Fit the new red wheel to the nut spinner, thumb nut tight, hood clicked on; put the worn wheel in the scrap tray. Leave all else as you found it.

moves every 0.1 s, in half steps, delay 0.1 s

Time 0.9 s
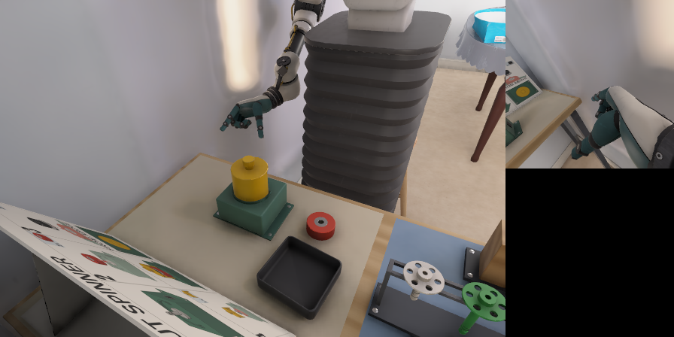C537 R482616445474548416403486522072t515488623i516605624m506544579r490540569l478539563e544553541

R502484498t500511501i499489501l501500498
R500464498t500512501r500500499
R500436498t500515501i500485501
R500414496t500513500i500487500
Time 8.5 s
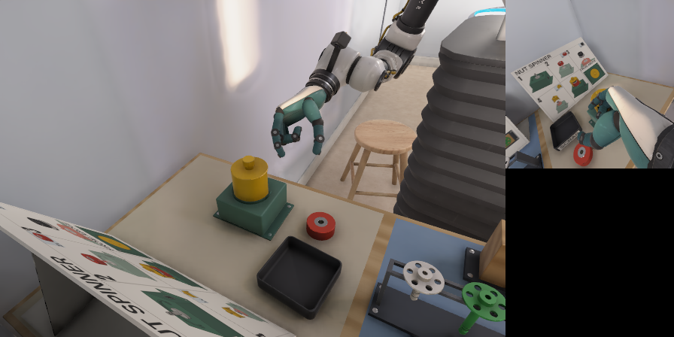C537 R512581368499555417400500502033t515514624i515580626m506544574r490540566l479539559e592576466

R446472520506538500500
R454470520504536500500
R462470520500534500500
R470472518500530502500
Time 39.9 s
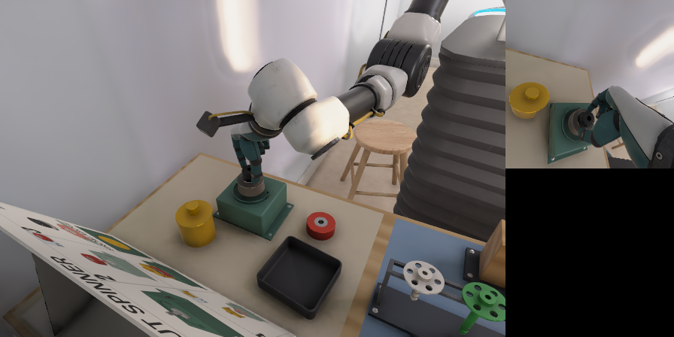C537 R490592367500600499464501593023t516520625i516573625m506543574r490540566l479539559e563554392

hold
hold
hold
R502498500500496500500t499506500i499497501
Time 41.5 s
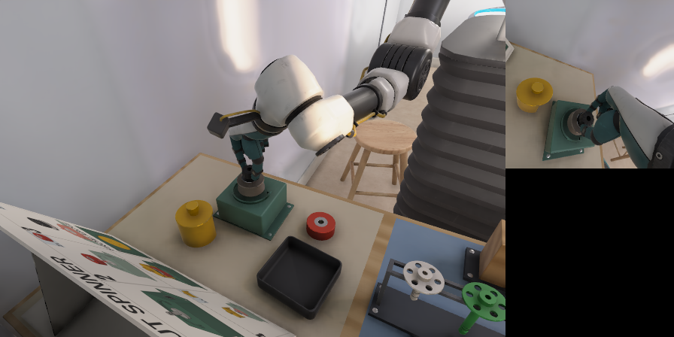C537 R491592367501600500438501579012t515528624i515566625m506544571r490540563l479539557e568560397

R502496500500384500500i503482494m500500497r500500497l500500498
R502496500500384500500m500500497r500500497l500500498
R500496500500384500500
R502496500500384502500m500500497r500501498l500501498
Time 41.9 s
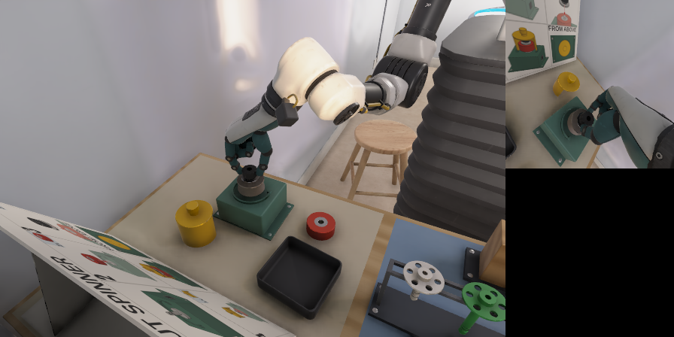C537 R490592367501600500401501511012t515528624i515566625m506544567r491540560l479540554e573571412

R502496498498384500500
R502496498498386500500
R502496498498388498500t500518495i503483495m500501498r499501499l500501499
R504496498500386498500
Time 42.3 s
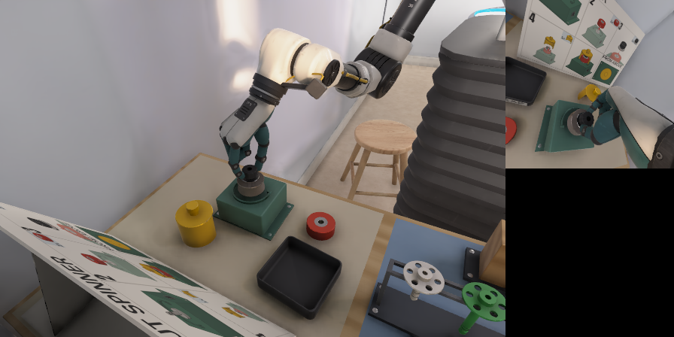C537 R490592367500600501424500435012t516527624i515566625m507544564r491541558l479541552e565571431

R504496498500384498500
R504496498498386498500r500501499
R502496498498388498500
R502496498498388498500
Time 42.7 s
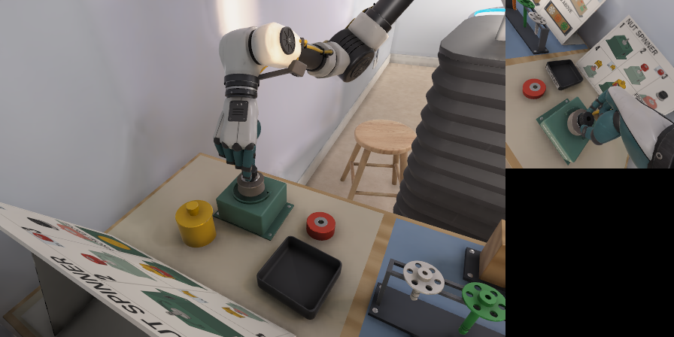C537 R490592367500600501493501400013t514527624i515566625m506545563r490541557l478541551e551562437

R504496498500390500500
R504496498500400500500
R504496500500412500500
R506494500500440498500
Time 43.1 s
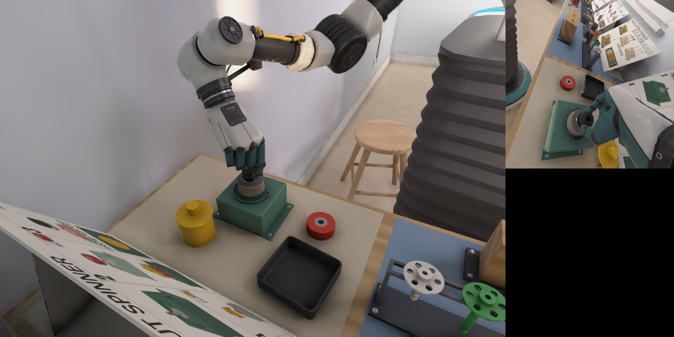C537 R490592367499600500563500423013t515527624i515566625m506545562r490542556l478541551e542550421

R506494500502472500500
hold
hold
hold
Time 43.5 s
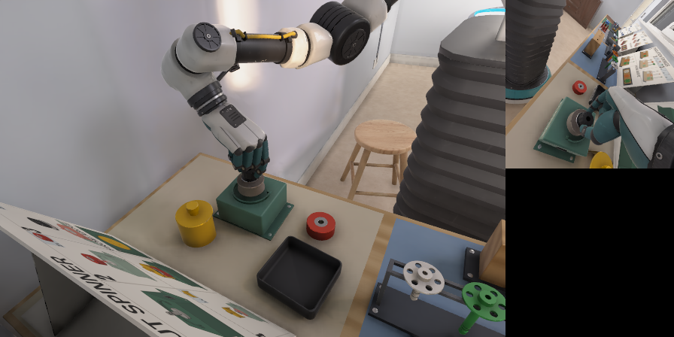C537 R490591367500600500582500443013t515527624i515565625m506545562r490542556l478541551e540543412

R504496500500502500500t500513497i501489497
R504496500500510500500t500503499i500497499
R504496500500532500500t500499500i500502500
R504496500500558500500t500497500i500504500
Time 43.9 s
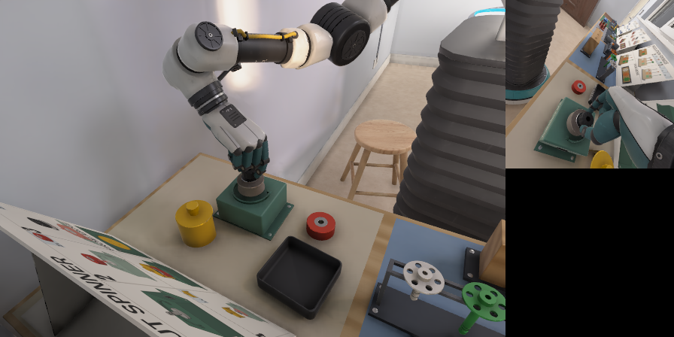C537 R490591367500600500579500439014t515526624i515566625m506545562r490542556l478541551e540543413

R502498502500582500500t500495500i500506500m500500501r500500501l500500501
R502498502500598500500t501495499m500499506r500499504l500499501
R504498502500608500500t501496500m500500507l500498505
R504496500498610500500t500499500m500500506r500499507l500499503
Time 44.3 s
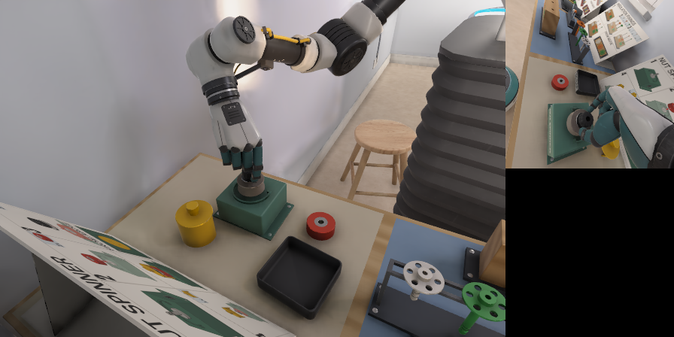C537 R490591367500600501531501405022t515521624i515572625m507544566r490541559l478541552e545555428

R504498500498612500500i500501500m500500506l500499503
R502496500498612500500m500499505r500499504l500500502
R502498500500614500500t500501500r500500502
R500498500500612502500r500500502l501500502
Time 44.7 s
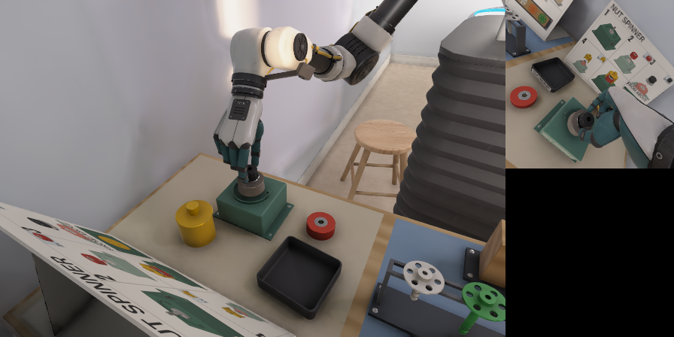C537 R491591367501600500454500411023t515520624i515573625m507543573r490540565l478540556e556566438

R502498500502614502500
R502498500502618500500l500500502
R502498500504620500500l500500502
R502498502504620500500
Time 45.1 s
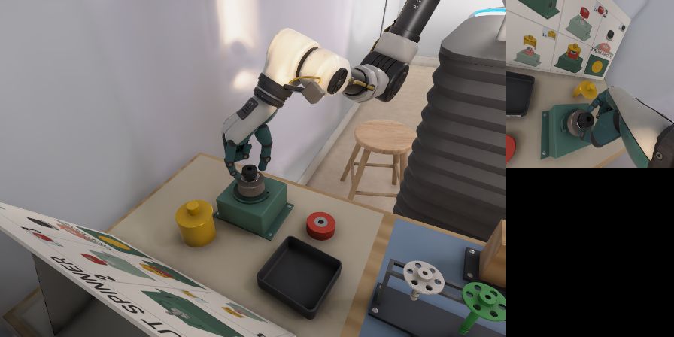C537 R490591367501600498404500472022t515521624i515573625m507543574r490540566l478540558e570573425

R504498500504618500500
R504498500504620500500
R504496500504618500500
R504496500502618500500
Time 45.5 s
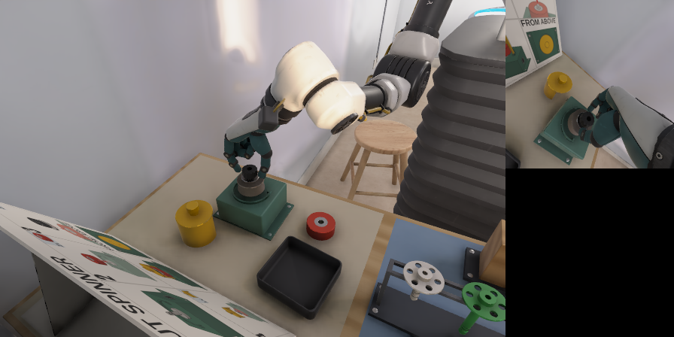C537 R490592367500600499415501552022t515521624i515573625m507543574r490540566l478540559e573567405

R504494500502610500500
R504494502502594498500
R504494504502566498500
R504494504502534500500
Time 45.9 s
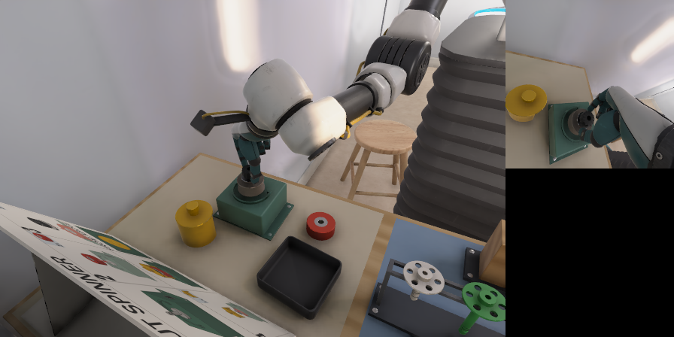C537 R491592367500600499470501595022t515521624i515573625m507543574r490540566l478540559e563554392

hold
hold
hold
R502498498500498500500t500505500i500496500
R502498498500496500500
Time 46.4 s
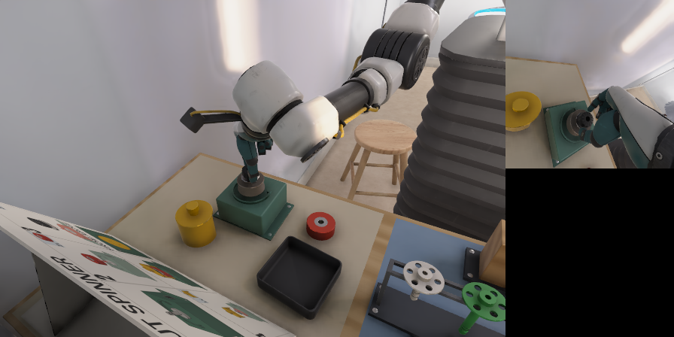C537 R491591368500600500478500598022t515521624i515573625m507543574r490540566l478540559e561550391

R502496500500496500500t500505500
R504496500500496500500t500504500i500496500
R504496500500496500500t500504500i500496500
R502496500500494500500t500499500
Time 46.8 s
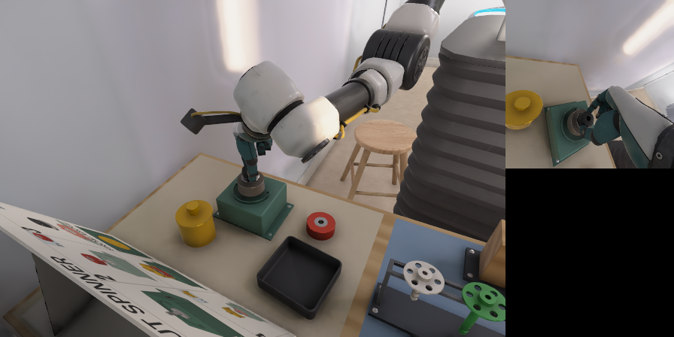C537 R491591367500600500476500597016t515525624i515569625m507543574r490540566l478540559e561550391

R502496502500492500500t500504499
R502496502500486500500t500511497i501490497m500500498r500500497l500500498
R502496500500466500500t501519495i502484495m500500497
R502496500500442500500t501519495i502484495m500500497r500500497l501500497
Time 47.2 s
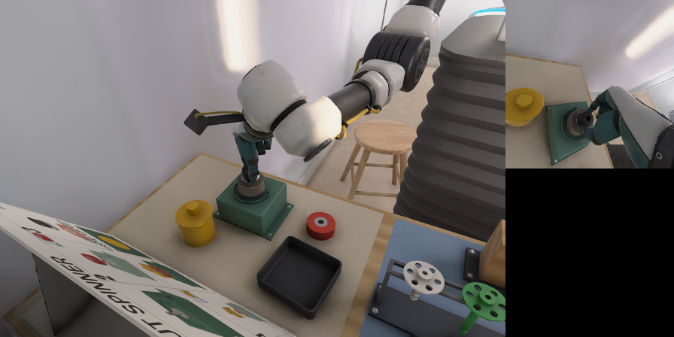C537 R491591367500600500470500595014t515526624i515567625m507543574r490540566l478540559e562552391

R502496500498414500500i503483495m500500497r500500497
R502496500498396502500m500500497r500500497l501501498
R502496500500386502500m500500497r500500497l501500498
R502496500500384502500m500500497r500500497l500500498
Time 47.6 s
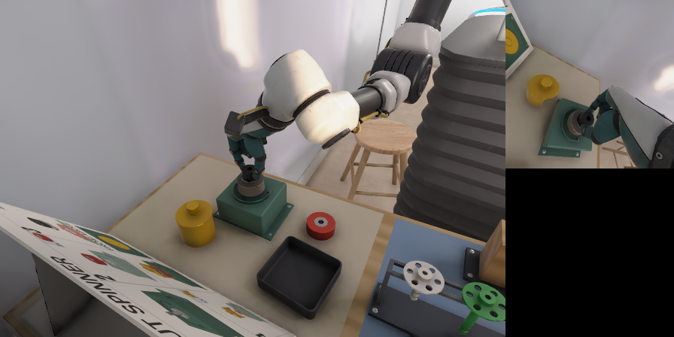C537 R491591367501600499424501565012t515528624i515567625m507543570r490540562l479540556e570563400

R502496500500384502500
R500496500500384502500t501518494m500500497r500501497l500500498
R502496498500384500500
R502496498500384500500i502484495m500500497l500501498
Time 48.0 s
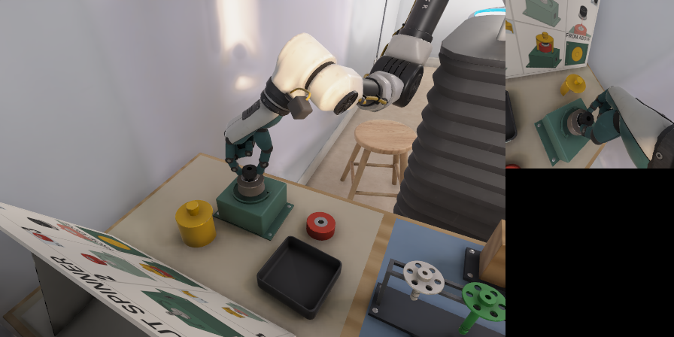C537 R490591367500600500401500490012t516528624i516566625m507543566r490540559l479540554e573572417

R502496498500386500500
R502496498498388498500m500501498r499501499
R502496498498386498500
R502496498498386498500m500502499l500501499
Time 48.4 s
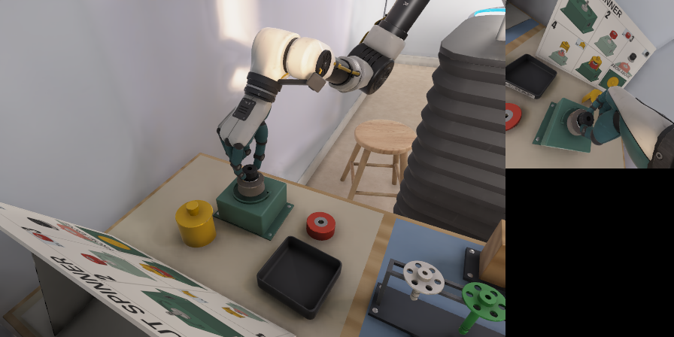C537 R490591367500600501438500421012t516528624i515566625m507544563r490541557l478541552e562569435

R502496498500386498500r500501499
R504496498500388498500
R504496498500390498500
R504496498500390498500
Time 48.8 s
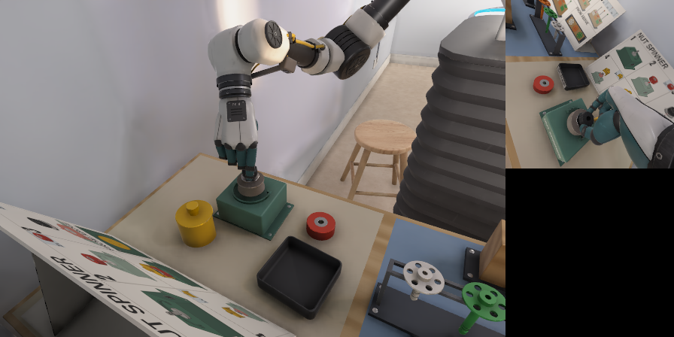C537 R490591367499600501513501401013t516527624i515566625m507545562r490542556l478542551e548559435

R504496498500398498500
R504496498502410498500
R506494500502440498500
R506494500502472498500t498518495r500501500
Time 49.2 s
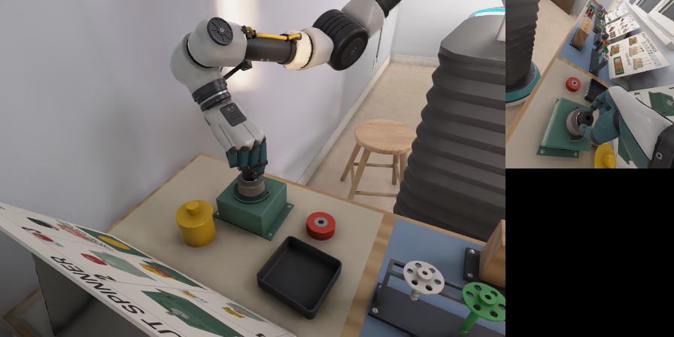C537 R490591367499600499574501433013t518528624i515566625m507546562r490542556l478542551e541546416

hold
R506496500502500498500
Rt497518494
hold
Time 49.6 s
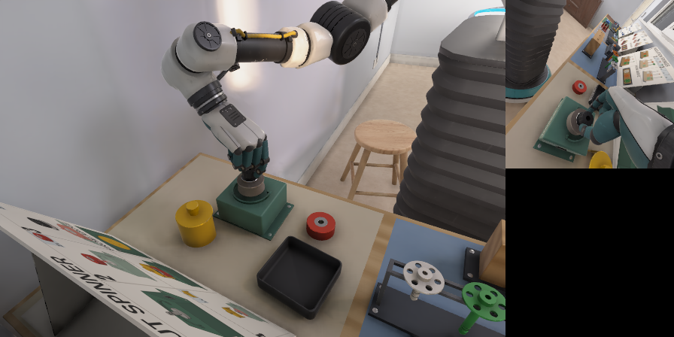C537 R490591367499600500582500443013t517528624i515566625m507546562r490543556l478542551e540542412

Rt498512497i502489497
R506496500500502500500t500503500i500497500
R506496500500512500500t501498500i500502500
R504496500502536500500t501497500i500504500
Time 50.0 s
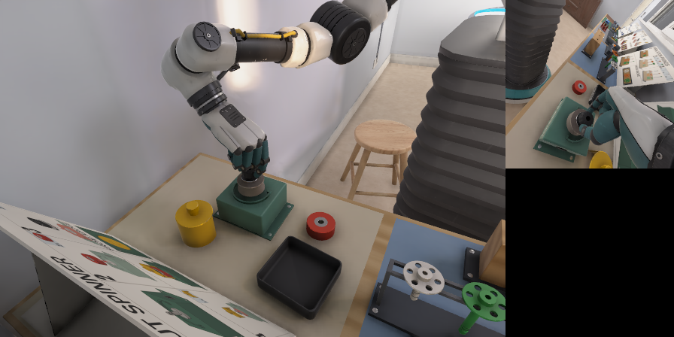C537 R490591367500600500582500442014t517527624i515566625m507546562r490543556l478542551e540543412

R504498500502564500500t500497500i500505500
R504498502500586500500i500503500
R504496504498600500500t500499500
R504496502498608500500t500498500m500500501
